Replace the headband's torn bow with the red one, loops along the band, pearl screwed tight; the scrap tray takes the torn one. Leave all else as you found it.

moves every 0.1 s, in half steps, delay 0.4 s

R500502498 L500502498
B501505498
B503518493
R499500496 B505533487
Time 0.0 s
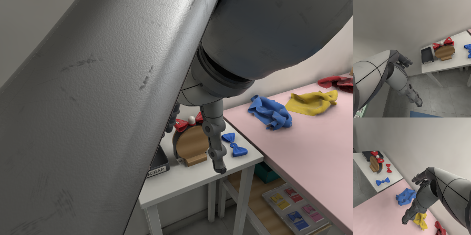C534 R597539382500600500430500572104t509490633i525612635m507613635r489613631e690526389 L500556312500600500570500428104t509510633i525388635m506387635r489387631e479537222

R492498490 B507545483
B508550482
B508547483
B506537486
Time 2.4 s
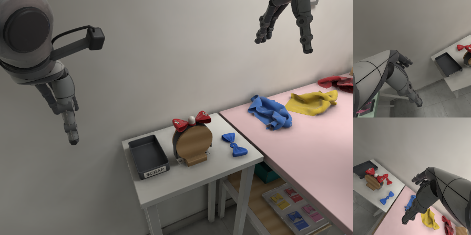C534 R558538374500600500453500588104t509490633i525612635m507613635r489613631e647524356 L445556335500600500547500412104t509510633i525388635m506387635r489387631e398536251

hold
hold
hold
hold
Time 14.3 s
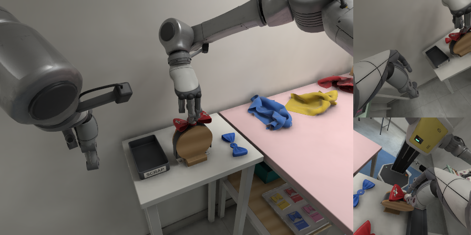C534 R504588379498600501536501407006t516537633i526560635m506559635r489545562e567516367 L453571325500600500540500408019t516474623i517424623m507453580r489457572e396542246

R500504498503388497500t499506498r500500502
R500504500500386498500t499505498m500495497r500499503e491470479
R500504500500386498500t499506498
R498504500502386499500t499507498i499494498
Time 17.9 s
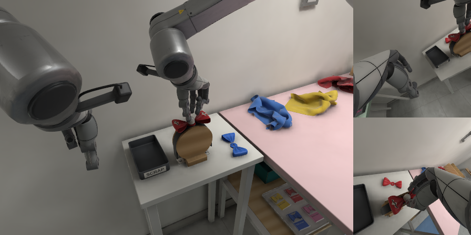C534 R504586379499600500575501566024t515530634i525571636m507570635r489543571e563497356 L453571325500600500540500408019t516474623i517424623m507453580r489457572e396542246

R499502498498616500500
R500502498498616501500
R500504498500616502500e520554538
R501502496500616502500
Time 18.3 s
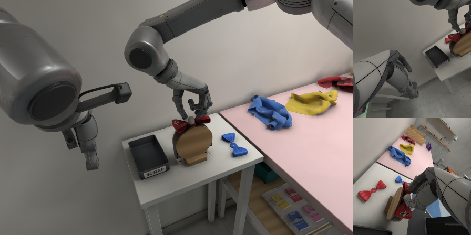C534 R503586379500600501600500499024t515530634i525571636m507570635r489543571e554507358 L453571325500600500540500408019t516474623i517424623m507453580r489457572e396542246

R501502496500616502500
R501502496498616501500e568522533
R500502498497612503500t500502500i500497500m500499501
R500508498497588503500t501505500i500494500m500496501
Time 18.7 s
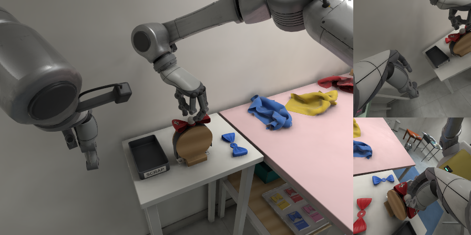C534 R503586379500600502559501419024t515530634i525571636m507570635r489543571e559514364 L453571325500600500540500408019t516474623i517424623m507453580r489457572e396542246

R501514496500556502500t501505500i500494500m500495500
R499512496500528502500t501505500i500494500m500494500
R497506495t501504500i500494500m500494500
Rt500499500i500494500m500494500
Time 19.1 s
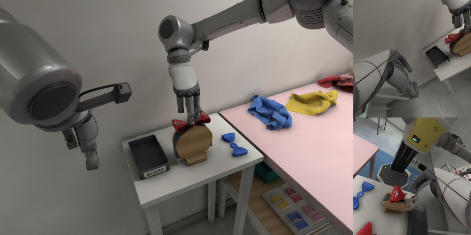C534 R504587379501600501498501400020t516532634i526568636m507569636r489543571e574514368 L453571325500600500540500408019t516474623i517424623m507453580r489457572e396542246

Ri500493499m500500499
R500502498500492500500t501506498i499497499m499496498
R500502498500456500500t502516496i499496498m499494497r500500498
R499502498500414500500t502518495m499492497r500500497e417530493
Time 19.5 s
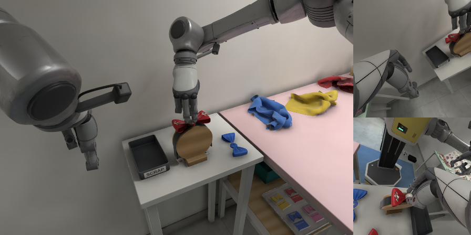C534 R503588379500600501486501401010t516535635i526561636m507563636r489543571e577514369 L453571325500600500540500408019t516474623i517424623m507453580r489457572e396542246

R497502495500392498500t502516495i499495497
R495502495503388497500t501517494i498494497m500490495r500500497
R497504495502388499500t501518493i498493497m500488494r500500497
R499504496502388499500t501519493r500500497e439496473
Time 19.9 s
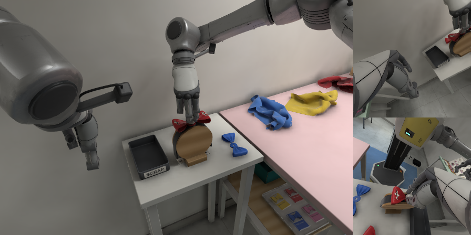C534 R504588379499600500516500401007t516538634i526559635m506563636r489543569e570516368 L453571325500600500540500408019t516474623i517424623m507453580r489457572e396542246

R501502494503386497500t501519493r500501497
R499502494503386497500t501519493r500501497
R499502496503386497500t501519493r500501497
R501502494503388497500t501519493e506464483
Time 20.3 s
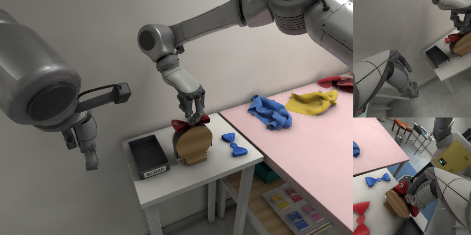C534 R503588379498600500587502451006t516538634i525558634m506563636r489543565e557514363 L453571325500600500540500408019t516474623i517424623m507453580r489457572e396542246

R501504494502388499500t501519493r500501498
R501504494500386498500t501520493i499495498
R501502494500386498500t501520493r500502499e553470502
R503502495500388498500t501520493
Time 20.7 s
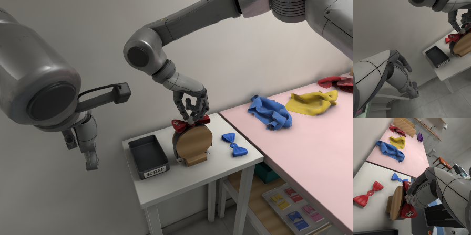C534 R503588379499600501595501530006t516537634i525557634m507563635r489545562e555506357 L453571325500600500540500408019t516474623i517424623m507453580r489457572e396542246

R503504495500388498500t501520493
R503504495502388499500t501519493
R501502494502386500500t500519493e607508527
R501502494500386500500t500518493
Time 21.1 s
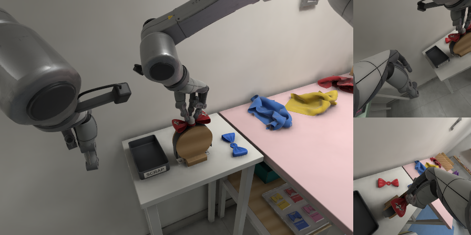C534 R503588379499600500553500585006t517538634i526558634m507563636r489547560e565497356 L453571325500600500540500408019t516474623i517424623m507453580r489457572e396542246

R501504494500388500500t500518493
R501504496500394500500t500514496i499495499m500490496e611550533
R501502496500432502500t500505499i500499500m500497499
R500502498500474502500t500499500i500501500m500501500
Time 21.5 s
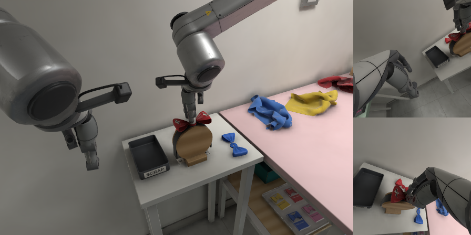C534 R503588379501600500466500594006t517539634i526558635m507564636r489547560e585496360 L453571325500600500540500408019t516474623i517424623m507453580r489457572e396542246

R499504496500494502500
Ri500501500m500501500
Rt500500499i500502500m500501500
Rt500498500i500504500m500503500
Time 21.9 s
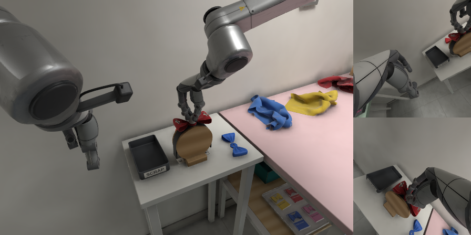C534 R503588379500600501432500573008t516537634i526559635m507565636r489547560e599501363 L453571325500600500540500408019t516474623i517424623m507453580r489457572e396542246

Rt499493500i501511500m500507499r500499503
Rt499492500i500510500r500499506
Rt499496500m500503499
R499500496500502500500r500499506
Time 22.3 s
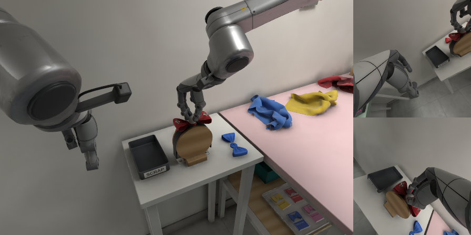C534 R504588379500600501432499573013t516535634i526562635m507567636r489547560e600501363 L453571325500600500540500408019t516474623i517424623m507453580r489457572e396542246

R499492496500516500500m500499500r500498505
R499486498500536500500i500500501
R497490495500568500500t500501500r500499502
R497498495500596498500e405476484
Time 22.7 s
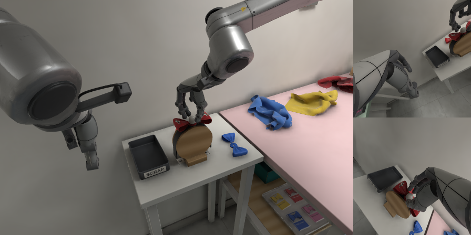C534 R504588379499600500433499574025t515530634i526571635m507572635r489545568e600501363 L453571325500600500540500408019t516474623i517424623m507453580r489457572e396542246

R497500495500612498500
R497500497500618498500
R499502498500618498500e394514487
R499502498500616498500
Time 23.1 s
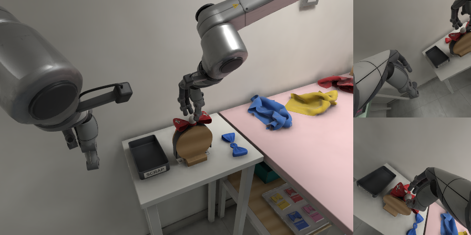C534 R504586379499600500480500598024t515531634i526571636m507571635r489544571e588496360 L453571325500600500540500408019t516474623i517424623m507453580r489457572e396542246

R499500496502616499500
R499502496500616498500
R499504496500616500500e441556513
R499502498500616500500
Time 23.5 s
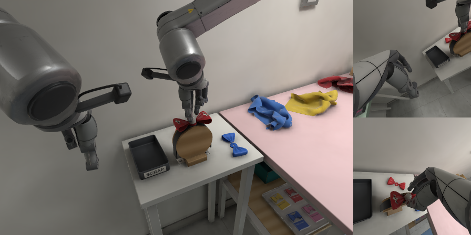C534 R504586379499600500551501586024t515531634i526571636m507571635r489544571e567496356 L453571325500600500540500408019t516474623i517424623m507453580r489457572e396542246

R499502498500616500500
R499502496498616500500
R499502496498616501500e502562535
R500502498500616502500
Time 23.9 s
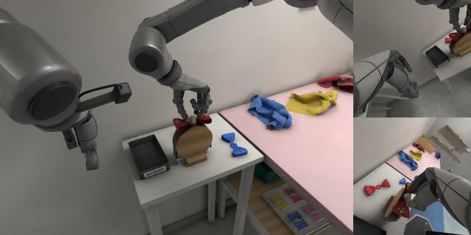C534 R504586379500600501600500509024t515531634i526571636m507571635r489544571e555504356 L453571325500600500540500408019t516474623i517424623m507453580r489457572e396542246

R500502498500616502500
R500502498500616502500e555534538
R500502498500616502500
R501502496497612503500i500497499m500499500
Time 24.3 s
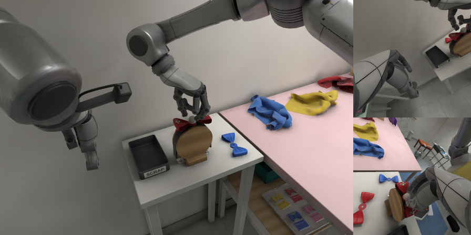C534 R503586379500600501574501433024t515531634i526571636m507571635r489544571e556513362 L453571325500600500540500408019t516474623i517424623m507453580r489457572e396542246

R501508496497586503500t500503500i500494499m500496500e567512522
R500514498499556504500i500494500e542512514
R497512497500528502500t500503500m500496500
Rt500503500i500496500m500496500
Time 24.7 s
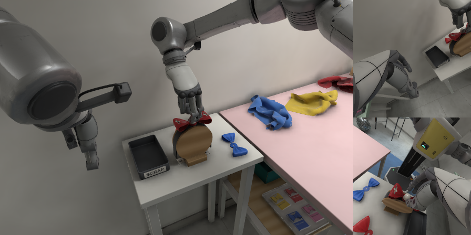C534 R503586379501600501512501401023t515531634i526570636m507571635r489544571e571514368 L453571325500600500540500408019t516474623i517424623m507453580r489457572e396542246

Rt500498500i500495500m500496500
R501500496i500495500m500495500
Ri499500499m500495500
Rm500495500
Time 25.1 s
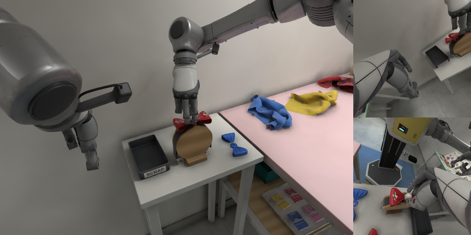C534 R503588379500600500486500401014t516534634i526563636m507565635r489544571e577513369 L453571325500600500540500408019t516474623i517424623m507453580r489457572e396542246

Rm500495500
Rm500495500
Rt500507499i500498500m500498499
Rt501514497i499494499m500496497r500500497
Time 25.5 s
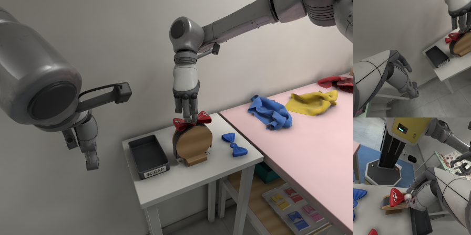C534 R503588379500600500486500401013t515531634i525562635m507560635r489544571e577513369 L453571325500600500540500408019t516474623i517424623m507453580r489457572e396542246

Rt501511498i499495499m500498498
R501502496500476500500t500507498m500497498r500500497
R501502496500434500500t500508497i499495498m499495497r500500497
R501502496500402498500t500511497i499494498r500500497
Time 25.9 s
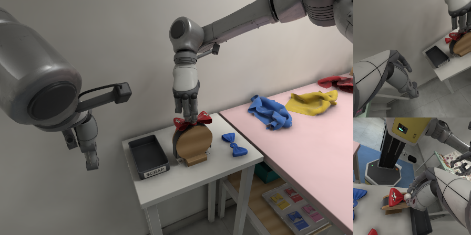C534 R503588379500600500486500401009t516534634i525562635m507557635r489544570e577513369 L453571325500600500540500408019t516474623i517424623m507453580r489457572e396542246

R499502496502390499500t500513496i499493497m499494497r500501497e407524484
R499502496502388499500t500513496i498490496r500501497
R501502496503388497500t500513496i498488496m500498499r500501497
R500502498501386496500t500511496i498487495r500501497e445492472
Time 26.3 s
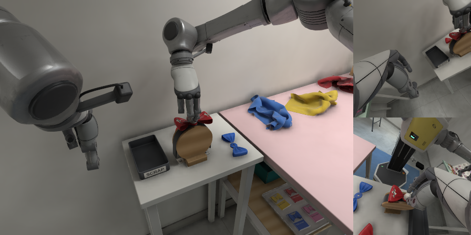C534 R504588379499600500535500407005t516537633i525563635m506553632r489544565e568516368 L453571325500600500540500408019t516474623i517424623m507453580r489457572e396542246

R500502500501386496500t500513496i498485495m500498499
R498504500503386497500t500512497r500501498
R498504500502388499500t500511497r500501499e498466481
R496504501502388499500t500511496i496484494m500498500
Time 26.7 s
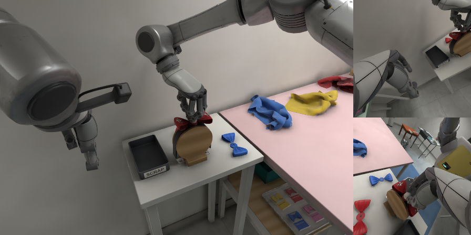C534 R504588379499600500592501461002t517539632i526564636m506550631r489545562e556513362 L453571325500600500540500408019t516474623i517424623m507453580r489457572e396542246

R496504501502386499500t500511496
R494504501502386499500t500512496i496482494m500497499
R492504500502388500500t500512496e560474506
R490504500500388500500t500513496e573480511
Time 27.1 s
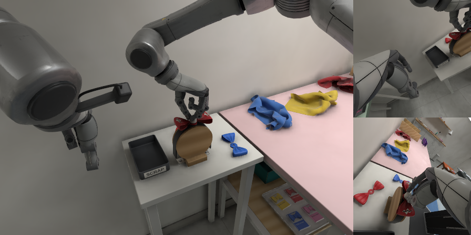C534 R504588379500600500592500539000t517540633i527564636m506549631r489546560e556504357 L453571325500600500540500408019t516474623i517424623m507453580r489457572e396542246

R488504499500386500500t500513496m500499500e586492518
R492506498500388498500t500512496i496487495m500500501e600504528
R497508495500386500500t500507498i499498500m500503503r500500501e611518533
R497508495500386500500t500503499i499500500m501505504r500499502e617534536
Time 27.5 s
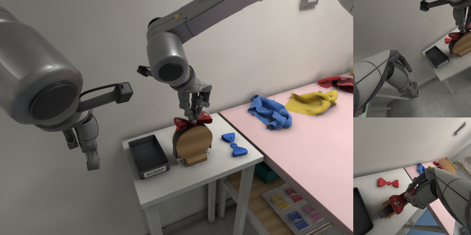C534 R504588379500600500545500589000t517539633i527560636m506547630r489546560e568496356 L453571325500600500540500408019t516474623i517424623m507453580r489457572e396542246

R497510495500388500500t500503500m501506504r500499504e616550538
R499508498501412502500t500501500m500503502r500500501e592550530
R499508498501454502500t500501500m499500500r500501498
R499508498500486502500t500500499i501501500m500501500
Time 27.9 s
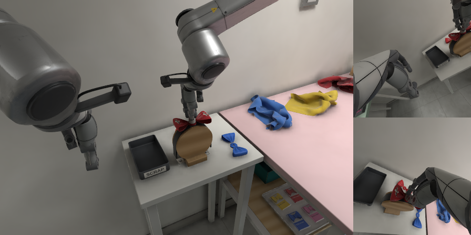C534 R503587379501600500466500594000t517541633i525555635m506545630r489546561e588496360 L453571325500600500540500408019t516474623i517424623m507453580r489457572e396542246

hold
Rt500499500i501502501m500502501
Rt500499500i500502500m500503501
Rt499495500i500506500m500508502
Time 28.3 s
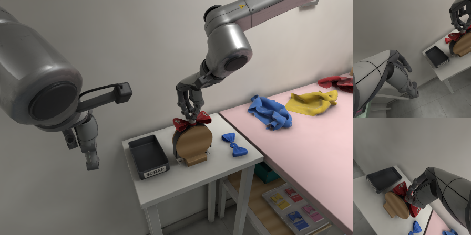C534 R503587379500600501432499573000t517539633i525555634m505545629r489546561e599500363 L453571325500600500540500408019t516474623i517424623m507453580r489457572e396542246

Rt498488501i500512500m501522505r500498505
Rt497485501i500511501m502527506r500499506
R499506498t498490501i500508501m502530508r500499506
Rt500499501m501511503r500499505
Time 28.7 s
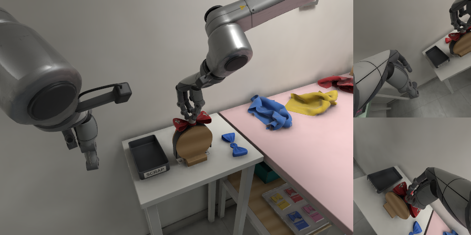C534 R503587379500600501432499573000t516537632i526560634m505547628r489546561e599501363 L453571325500600500540500408019t516474623i517424623m507453580r489457572e396542246

Rt500503500m500499501r500498505
R501496494500508500500t501505500
R504490493500524500500m500496500
R502490492500552500500
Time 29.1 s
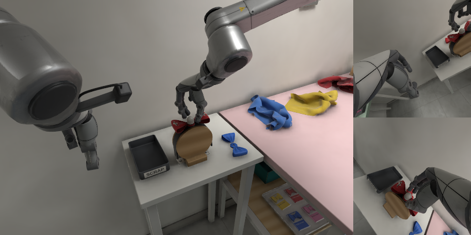C534 R503588379500600501432499573031t514525634i526570635m507576635r489544568e599501363 L453571325500600500540500408019t516474623i517424623m507453580r489457572e396542246

R499494494500584500500
R497500495500606498500e395480481
R497502495500616498500
R497500495500616498500
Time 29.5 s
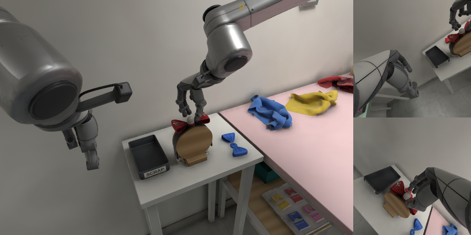C534 R504586379499600500453499588024t515530634i526570635m507571635r489543571e596498361 L453571325500600500540500408019t516474623i517424623m507453580r489457572e396542246

R499500498500616498500e399520490
R500502498500616498500
R499502496500616498500
R497504495500618498500
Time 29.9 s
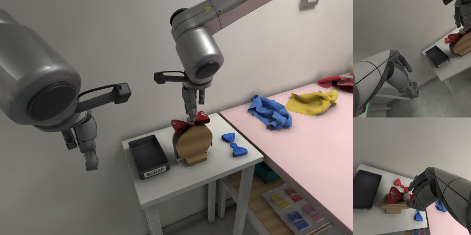C534 R504586379499600500532500595024t515530634i526570635m507571635r489543571e574494357 L453571325500600500540500408019t516474623i517424623m507453580r489457572e396542246

R497504495500616500500e449558517
R499504496500616500500
R501502496498616500500
R501502496498616501500
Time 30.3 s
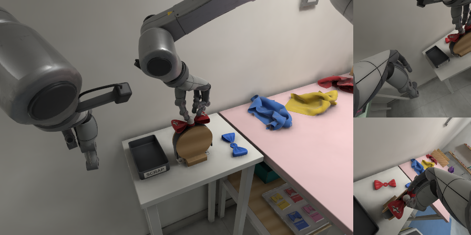C534 R503586379500600501592500539024t515530634i526570635m507571635r489543571e558500355 L453571325500600500540500408019t516474623i517424623m507453580r489457572e396542246

R500502498500616502500e512556536
R500504498500616502500
R501502496498616501500
R501502496498616501500
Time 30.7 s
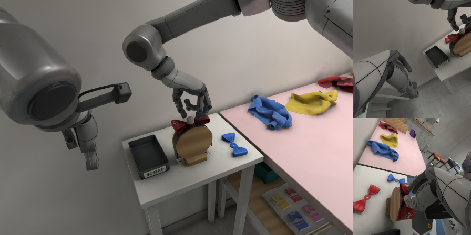C534 R503586379500600501595501468024t515530634i526570635m507571635r489543571e554510360 L453571325500600500540500408019t516474623i517424623m507453580r489457572e396542246

R500502498498616501500e575516530
R500504498500600502500t500502500i500497500m500496500
R501510496499572504500t500503500i500496500m500495500
R499512496499542504500i500496500m500495500
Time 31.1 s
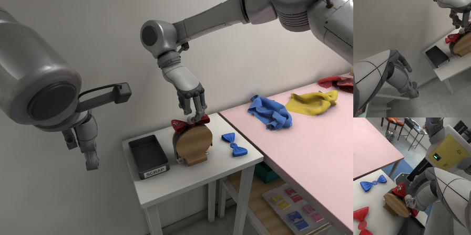C534 R503586379501600501531501405024t515530634i526570635m507571635r489543571e564515366 L453571325500600500540500408019t516474623i517424623m507453580r489457572e396542246

Rt500503500i500496500m500495500
R499504498t500503500i500496500m500495500
Rt500503500i500495500m500500499
Rt500503500i500495500m499501499
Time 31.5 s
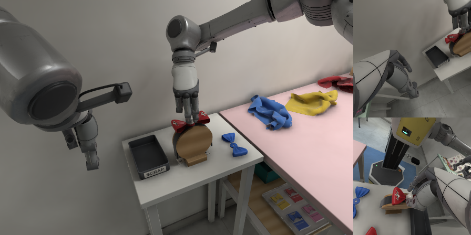C534 R504588379500600501488501401017t516533634i526566635m507566635r489543571e577513368 L453571325500600500540500408019t516474623i517424623m507453580r489457572e396542246

Rt500498500i500495500
Ri500495500
Rt500499500
Rt501508499i499498499m500497499r500501499
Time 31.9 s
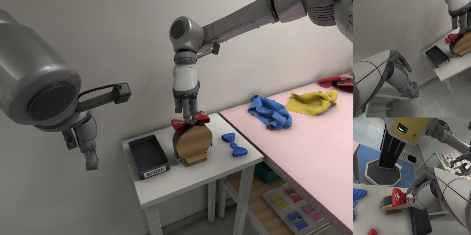C534 R503588379500600501486501401012t516535634i526561635m507565635r489543571e577513369 L453571325500600500540500408019t516474623i517424623m507453580r489457572e396542246

R499502496500476500500t501515496i498495497m500494498r500500497
R501502496500434498500t502518495i498493497m500492497
R499502496500402498500t501513496i499495498m500493497r500500497e406530490
R497502495500388498500t501513495i499496498m500492496r500500497
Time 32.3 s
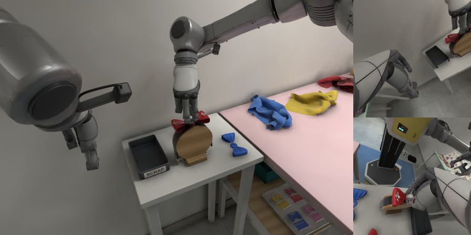C534 R503588379499600500486500401010t516535634i526558636m506565635r489543571e577513369 L453571325500600500540500408019t516474623i517424623m507453580r489457572e396542246

R497502493502386499500t501515495i499495498m500491496r500500497
R499502494503386497500t501516494r500501497
R501502494501388496500t501517494i499496498r500501497e447490471
R502502492501388496500t501517494i499498499r500501497
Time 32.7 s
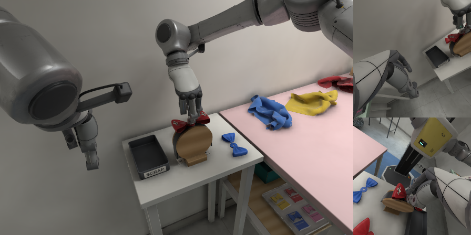C534 R503588379499600500553501415005t517539633i525555634m507564634r489543567e564515366 L453571325500600500540500408019t516474623i517424623m507453580r489457572e396542246

R502502492503386497500t501518494r500501497
R502502492503386497500t501518494i499499500m499493497
R504502491501386496500t501519494r500501498e516464485
R506502491501386496500t501519493r500502499e531462491
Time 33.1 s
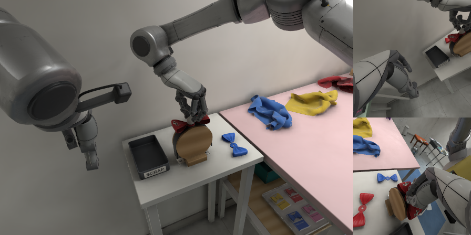C534 R503588380499600500598501480005t516537634i525553633m507563634r489544563e555511360 L453571325500600500540500408019t516474623i517424623m507453580r489457572e396542246

R506502491500388498500t502519493i499496498e548468499
R508502492500388498500t502519493e564476509
R508502492500386498500t501517494e578484517
R506502493500386498500t501516495e589492523
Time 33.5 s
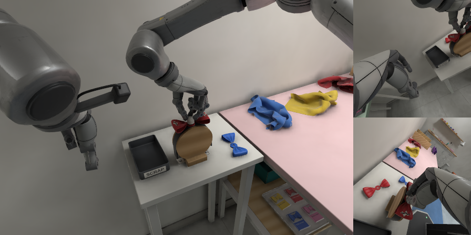C534 R502588380499600501582500557005t516537634i524554634m506563634r489546560e557501356 L453571325500600500540500408019t516474623i517424623m507453580r489457572e396542246

R501502494500386498500t501515495i499494497m500491496e600504528
R499502494500388498500t501516495i499493497m500490496
R499502494500388500500t501516495m500489496
R499502496500388500500t501516494e619548535
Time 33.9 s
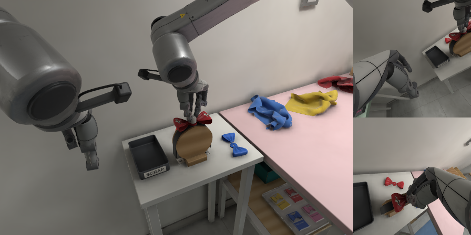C534 R504588379499600500526500597004t517540633i525555634m506565635r489547560e572495356 L453571325500600500540500408019t516474623i517424623m507453580r489457572e396542246

R500502498501412502500t500508497i499498499m500494497
R498502500501454502500t500500499i500501500m500500499
R499502498500486502500m500501500
Rt500500499i500502500
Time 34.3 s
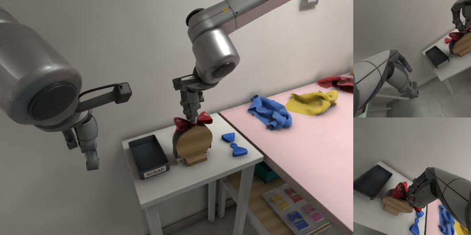C534 R504588379501600501441500581002t517540633i525553633m507565635r489547560e594498361 L453571325500600500540500408019t516474623i517424623m507453580r489457572e396542246

R499502498t500501500m500502501
Rt500501500i500503500m500502500
Rt499497500i501507501m500505500
Rt499494500i501513502m500505500r500498505
